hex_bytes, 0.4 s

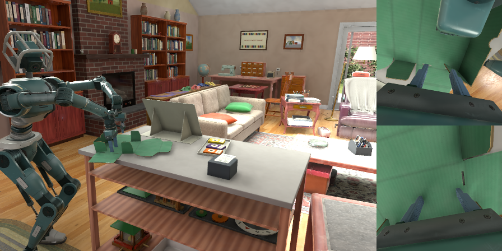R -453 593 1665, 10 99 0, -3 0 -100, 80. L -457 525 1801, 1 100 0, -100 1 4, 53. Base. Camera 608, 0 26 97, 100 -2 0

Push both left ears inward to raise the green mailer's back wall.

8008008008008008004596568F868A8048026A78187FC801802
